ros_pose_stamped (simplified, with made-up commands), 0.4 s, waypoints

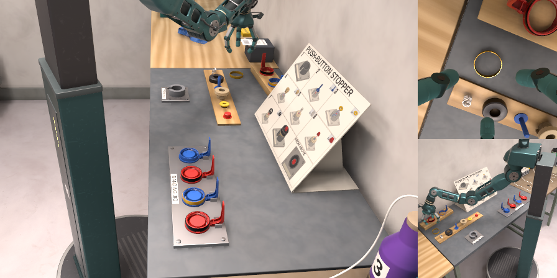R 604 284 924, 0 0 -100, -45 -89 0, 74, tips 0 -46 152, 39 23 152, -39 23 152. Base. Camera -290 -1005 1486, 43 72 -54, 87 -49 5
pose: {position: {x: 0.6035, y: 0.2844, z: 0.9241}, orientation: {x: 0.972, y: -0.234, z: 0.001, w: 0.001}}
gripper: {position: 0.0744}
thumb: {thumb_x: 0.0000, thumb_y: -0.0457, thumb_z: 0.1522}
index: {index_x: 0.0393, index_y: 0.0227, index_z: 0.1519}
middle: {middle_x: -0.0393, middle_y: 0.0227, middle_z: 0.1523}
base: {forward: 0.0000, left: 0.0000, turn_left: 0.000}

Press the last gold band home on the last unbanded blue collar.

pose: {position: {x: 0.6034, y: 0.2825, z: 0.8677}, orientation: {x: 0.976, y: -0.219, z: 0.001, w: 0.002}}
gripper: {position: 0.0751}
thumb: {thumb_x: 0.0000, thumb_y: -0.0462, thumb_z: 0.1515}
index: {index_x: 0.0394, index_y: 0.0226, index_z: 0.1514}
middle: {middle_x: -0.0395, middle_y: 0.0227, middle_z: 0.1518}
